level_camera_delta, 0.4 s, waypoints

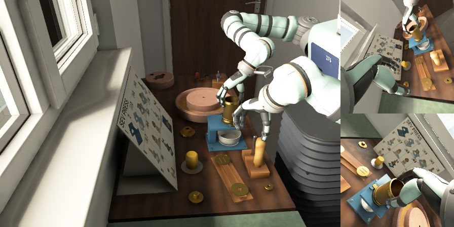R 192 488 862, 2 100 0, -99 1 -17, 47, tips 12 9 104, 18 69 105, 3 69 105. L 185 410 576, 0 100 0, 60 0 -80, 58, tips 13 -4 105, 18 -74 106, 4 -75 105. Base. Camera 661, -3 52 86, 100 5 0

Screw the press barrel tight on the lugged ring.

R500499499500537501502t500499500i500502500m500501500 L500500500500500500501t500501500i500500500m500500500 B500500500
